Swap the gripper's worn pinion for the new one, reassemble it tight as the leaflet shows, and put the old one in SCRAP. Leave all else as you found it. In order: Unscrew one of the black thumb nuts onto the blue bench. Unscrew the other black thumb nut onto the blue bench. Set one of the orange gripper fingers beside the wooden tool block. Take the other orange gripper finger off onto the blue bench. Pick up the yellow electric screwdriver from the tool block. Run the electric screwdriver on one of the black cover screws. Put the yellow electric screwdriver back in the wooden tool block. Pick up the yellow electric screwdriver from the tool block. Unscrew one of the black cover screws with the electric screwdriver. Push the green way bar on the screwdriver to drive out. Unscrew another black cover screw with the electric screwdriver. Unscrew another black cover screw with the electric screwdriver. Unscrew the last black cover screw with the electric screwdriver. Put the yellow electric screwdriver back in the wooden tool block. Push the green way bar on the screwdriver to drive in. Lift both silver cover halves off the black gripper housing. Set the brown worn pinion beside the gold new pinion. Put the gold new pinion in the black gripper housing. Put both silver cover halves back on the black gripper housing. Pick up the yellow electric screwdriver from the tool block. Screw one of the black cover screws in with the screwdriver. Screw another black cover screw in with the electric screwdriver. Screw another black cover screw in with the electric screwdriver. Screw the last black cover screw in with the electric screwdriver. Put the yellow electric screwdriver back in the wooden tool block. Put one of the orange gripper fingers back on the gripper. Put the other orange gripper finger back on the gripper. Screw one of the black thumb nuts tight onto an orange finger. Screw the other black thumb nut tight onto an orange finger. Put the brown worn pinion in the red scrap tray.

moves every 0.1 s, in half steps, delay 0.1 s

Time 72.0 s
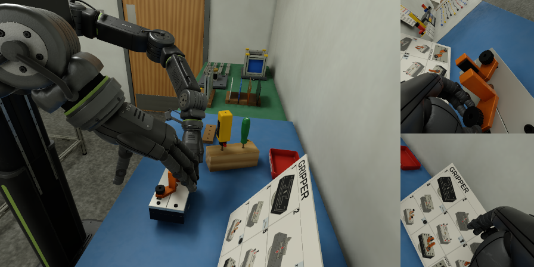C531 R485554314500600500600500509081t513490603i518589604m503590605r489590602l476588586e390528297 L493612390500600500498500600021t513474604i520439605m505442604r492466553l482467548e463540475

L495496503500428500500r500500498e513432482
L493496502497428500500r500500498l500500498
L496496502497428500500
L499496501497422500500r500500498l500500498
L499496501499402499500e491548486
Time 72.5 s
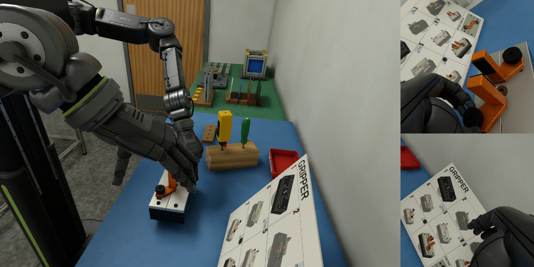C531 R485554313500600500600500509081t513490603i518589604m503590605r489590602l476588586e390528297 L492612390500600501450499587020t511474604i520440605m505442604r492466550l482467546e465531474

L500494500499384499500
L499494499500372497500t503488496r500499498l500499499
L499494499500382497500e483540429
L497494500500420497500
hold
